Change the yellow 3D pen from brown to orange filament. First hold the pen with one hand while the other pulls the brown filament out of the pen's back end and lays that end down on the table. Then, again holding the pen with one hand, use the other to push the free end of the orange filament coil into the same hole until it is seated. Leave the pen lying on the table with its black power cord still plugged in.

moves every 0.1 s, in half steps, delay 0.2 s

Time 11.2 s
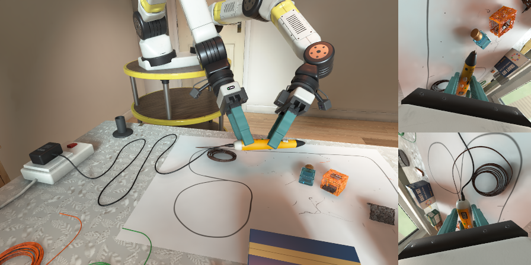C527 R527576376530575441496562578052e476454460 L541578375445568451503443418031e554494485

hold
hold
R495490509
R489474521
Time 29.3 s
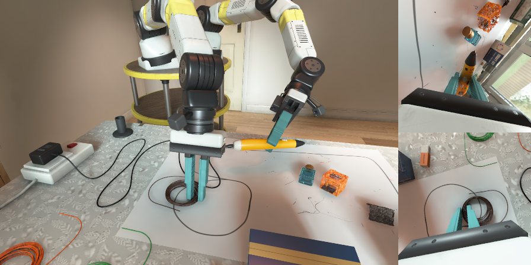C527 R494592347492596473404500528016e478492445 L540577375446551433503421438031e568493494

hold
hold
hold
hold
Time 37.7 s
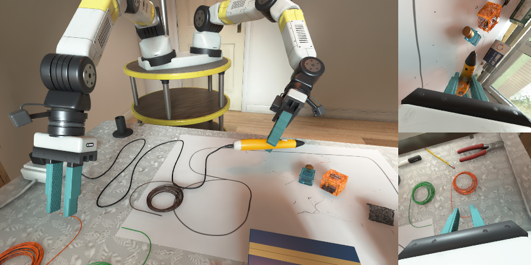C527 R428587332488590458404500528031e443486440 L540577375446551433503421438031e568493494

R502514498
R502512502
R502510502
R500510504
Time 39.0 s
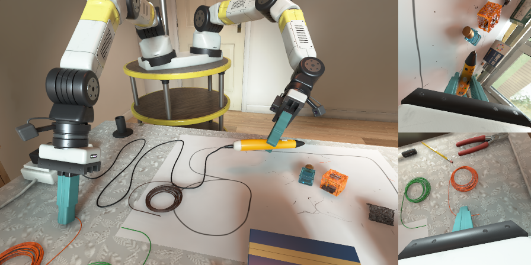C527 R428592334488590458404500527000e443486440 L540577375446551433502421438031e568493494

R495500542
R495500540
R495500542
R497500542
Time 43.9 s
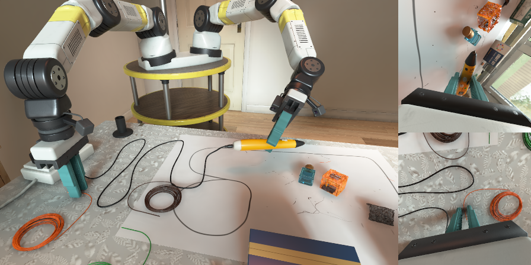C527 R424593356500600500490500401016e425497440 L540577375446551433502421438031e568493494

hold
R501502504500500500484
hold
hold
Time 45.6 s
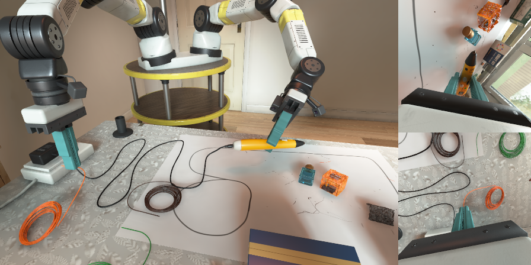C527 R425569358499600492476492403001e422471447 L540577375445551433503421438031e568493494

R525418525489544493500
R531440524491550489500
R535462525492552487500
R535476523492552487500
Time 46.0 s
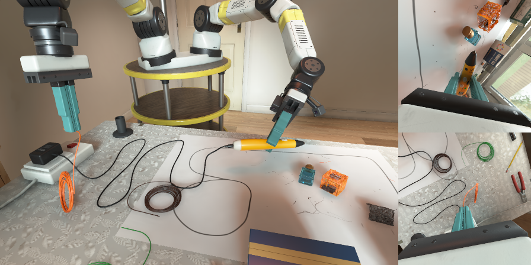C527 R430551363501599483446486417001e423452457 L540577375446551433503421438031e568493494

R535480523494552487500
R535480523494552487500
R537480525494552487500
R537480525494552487500
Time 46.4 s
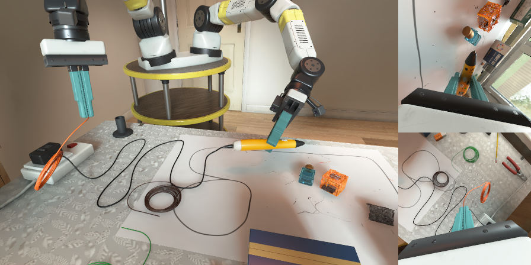C527 R438547367502597477417489446001e428442463 L540577375446551433502421438031e568493494

R538484521494552487500
R540488517496552487500
R542492515498552488500
R547494514500552486500
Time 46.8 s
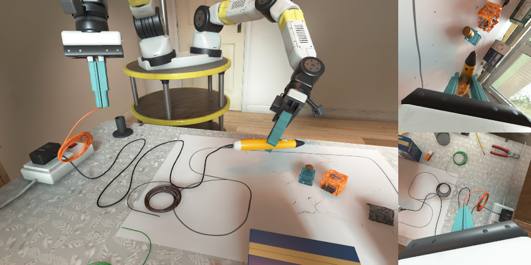C527 R446544371501596472402496483001e436436468 L540577375446551433503421438031e568493494

R549500512504552486500
R551504508506552487500e538510489
R554506507504552484500
R554506507504552484500
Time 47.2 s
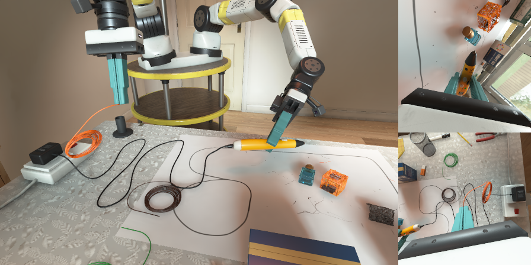C527 R457544373500596473403506522001e445435468 L540577375446551433503421438031e568493494

R554506507506552485500
R554506507506552485500
R554506507506552485500
R556510507506552485500
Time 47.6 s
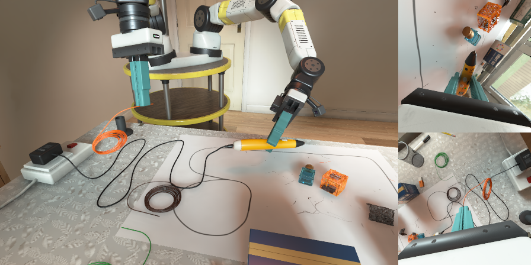C527 R468546374501597477420515559001e453437467 L540577375446551433503421438031e568493494

R554516505506550487500
R552524504507546491500
R548528504509540493500
R544534503511536495500
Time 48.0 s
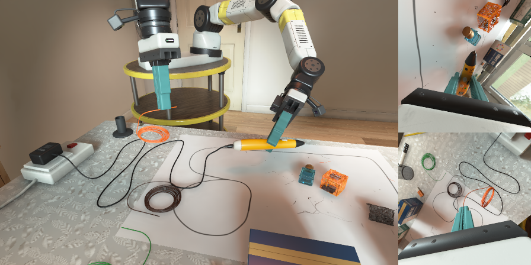C527 R480550374502598481449518584001e462442464 L540577375446551433503421438031e568493494

R540542501512534498500
R544546501514534500500
R544550501514532500500
R544550503514530500500
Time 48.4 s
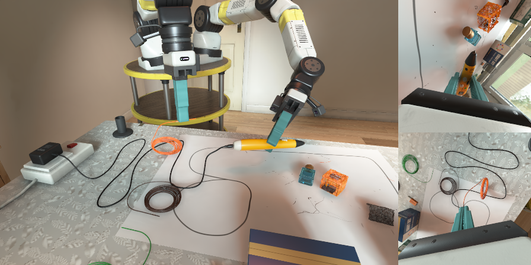C527 R490559374500600490474509596001e471452459 L540577375446551433503421438031e568493494

R540546503512526499500
R538542503508520499500
R534536504
R532530504500504500500
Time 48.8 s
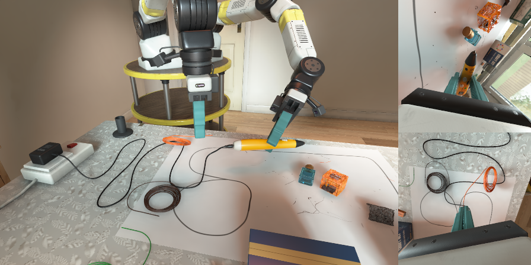C527 R499570374500600500494500600001e478466453 L540577375446551433503421438031e568493494

R528522503
R526514503
R524506503
R522500503
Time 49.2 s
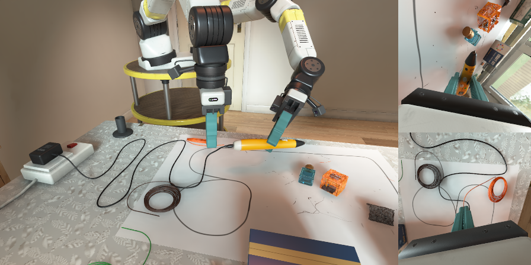C527 R505575375499600500496500600001e482471453 L541577375446551433503421438031e568493494

hold
R502498502
hold
hold
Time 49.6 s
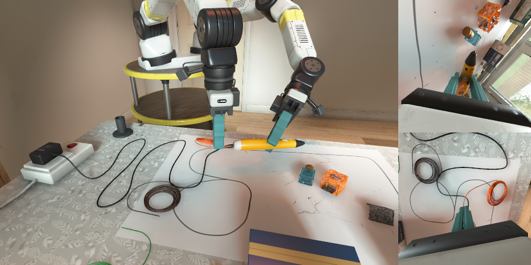C527 R508575375499600500496500600001e483473453 L540577375446551433503421438031e568493494

hold
hold
R498500502
R496500501
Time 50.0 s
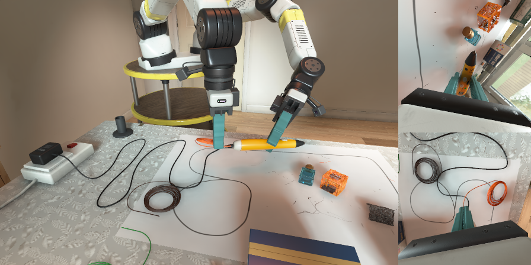C527 R508575374500600500496500600001e483473453 L541577375446551433503421438031e568493494

hold
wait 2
R500496504
R501494504
R501494504
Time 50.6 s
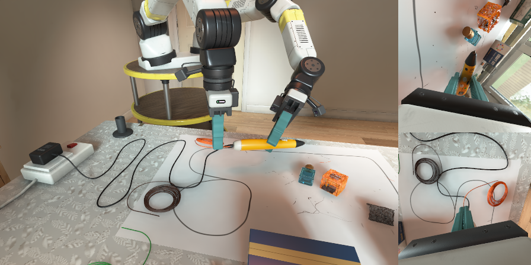C527 R508576374500600500496500600001e483473453 L540577375446551433503421438031e568493494

R500496504
hold
hold
R503498504
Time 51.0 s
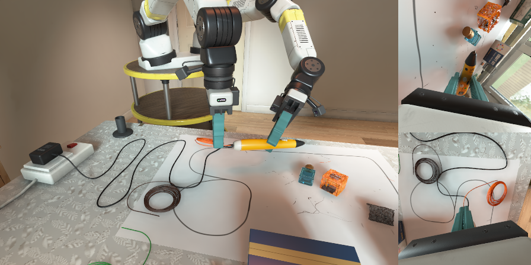C527 R508575375500600500496500600001e483472453 L540577375446551433503421438031e568493494

R507498505
R508498503
R506498503
R506498503
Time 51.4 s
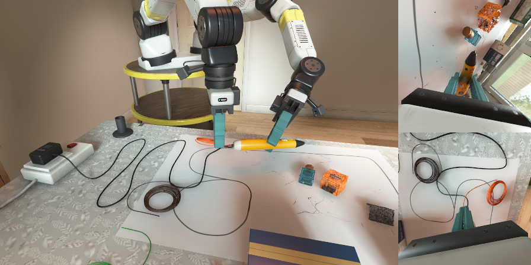C527 R509575375500600500496500600001e484473453 L541577375446551433503421438031e568493494

R508498503
R508498503
R506498503
R506498503
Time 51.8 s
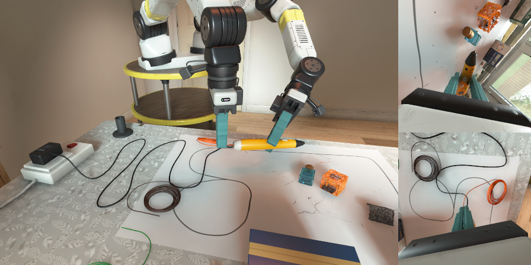C527 R511575375499600500496500600001e484473453 L541577375446551433503421438031e568493494

R506498503
R508498503
R508498503
hold
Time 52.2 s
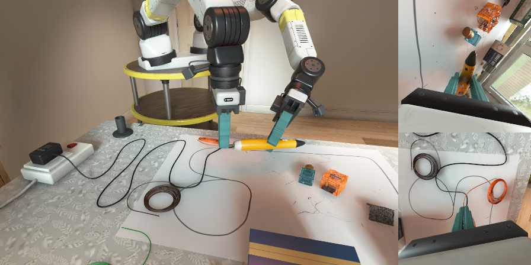C527 R512575375499600500496500600001e485474453 L541577375446551433503421438031e568493494

hold
R503498504
hold
R503498504502500498540
R503498504502500498540
R503498504500500500540
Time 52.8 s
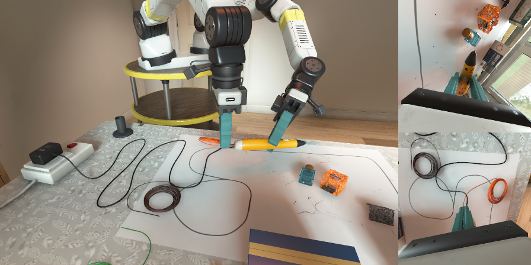C527 R513575375499600500496500600001e485475453 L541577375446551433503421438031e568493494

R503498504498500500540
R503498504500500498540
R498500504500500498525
R498500502500500500500
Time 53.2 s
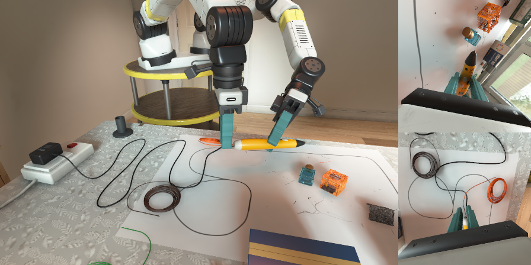C527 R513575375499600500496500600035e485475453 L540577375446551433503421438031e568493494

hold
hold
hold
hold
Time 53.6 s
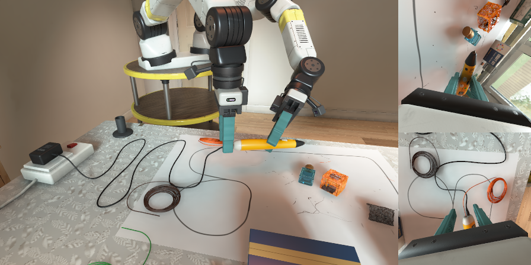C527 R513575375500600500496500600049e485475453 L540577375446551433503421438031e568493494

hold
R498494504
R498478504
R498460504498500500500
R500462504489498495500
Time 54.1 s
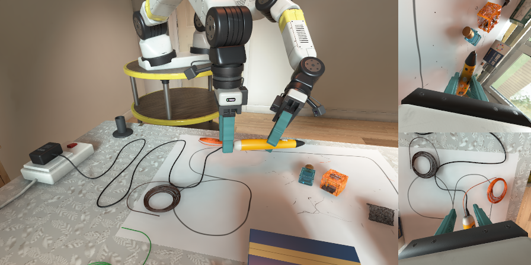C527 R513574375500600500496500600049e485474453 L541577375446551433503421438031e568493494

R503474508479496489500
R506486513473496487500
R510496513469496486500
R510500513467496486500 L500500504510500501500
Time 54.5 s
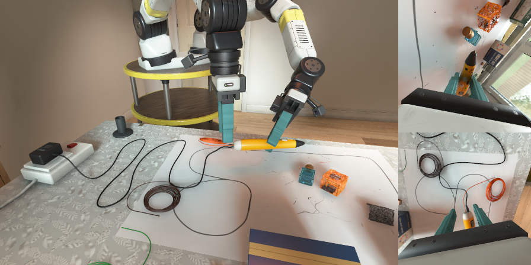C527 R513568376505599490494510599049e483459460 L540577375445551433503421438031e568493494

R510500513467496486500 L500500504520500500500
R510500513467496486500 L500498502528500501500
R510500513467496486500 L502498502530500502500
R508498513468494484500 L500500504528500499500
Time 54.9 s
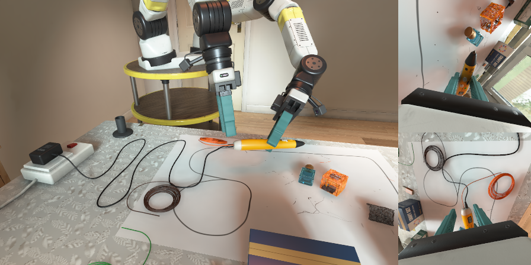C527 R516568378516593467494534594049e480448466 L541577375445557439503428431031e562491490

R508498513468494484500 L499498506522500499500
R509496511471496486500 L500498504512500499500
R509496509477498491500
R505496507487498494500
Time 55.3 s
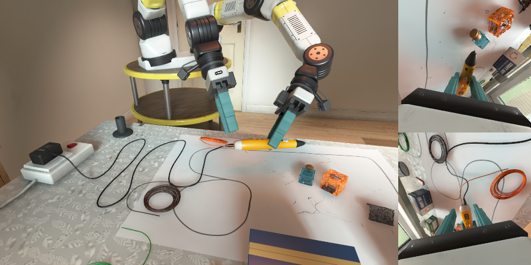C527 R518568381527580447495556583049e473444466 L541577375445567450503442418031e555493486

hold
hold
hold
hold
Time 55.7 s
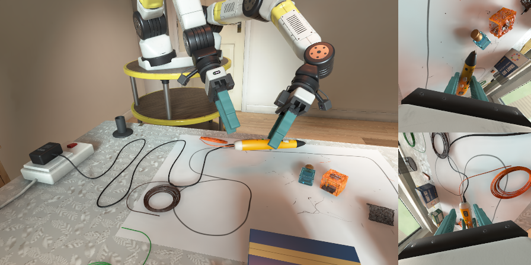C527 R519568382530575441496563578049e471444465 L541578375445567451503443418031e554494486

hold
L500496504
L501496504
hold
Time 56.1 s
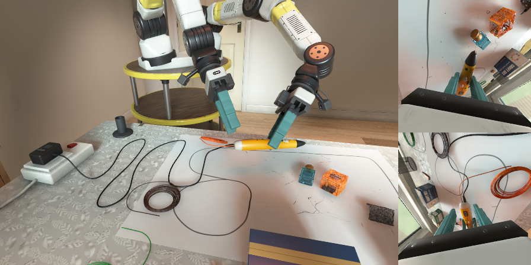C527 R519568382530575441496563578049e471444465 L541578375445567451503443418031e555494486

hold
hold
R515508496
R532518488
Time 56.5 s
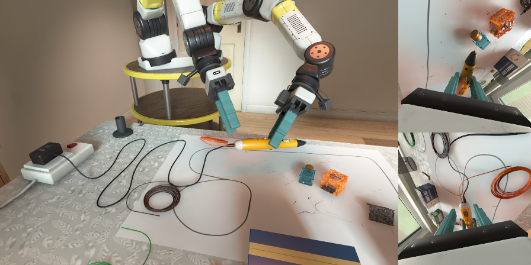C527 R519568382530575441496563578049e471444465 L541577375445567451503443418031e555494486

R534524484
R528522483
R520522484
R514520486
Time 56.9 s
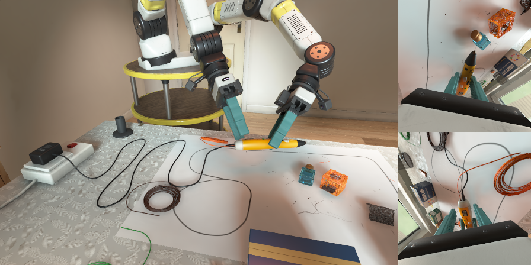C527 R526573378530575441496563578049e477450463 L541578375445567451503443418031e555493486

R505512491
R500504498
hold
hold
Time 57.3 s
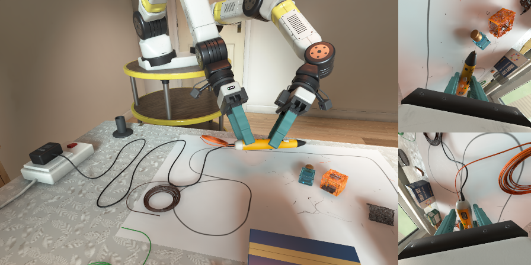C527 R527576376530575441496563578049e478454461 L541577376445567451503443418031e555493486

R500498502500500498460
R500498502500500498460
R498498502500500500460
hold
hold
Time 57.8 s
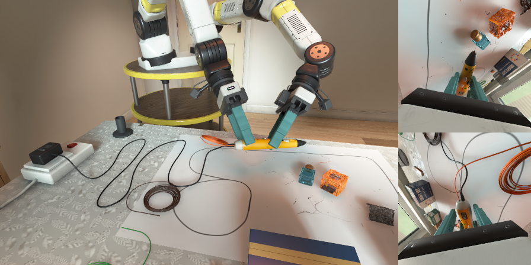C527 R527576376531575441497563578049e478454460 L541577375445567451503443418031e555493486

R500498502500502500490
R500498502500502500490
R500498502500500500490
R500498502500500500490
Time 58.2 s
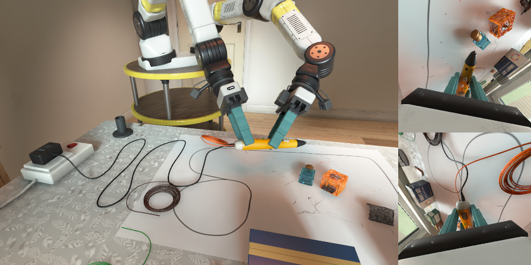C527 R527576376530575441497563578037e478454461 L541577376445568451502443418031e555494486

hold
hold
hold
hold
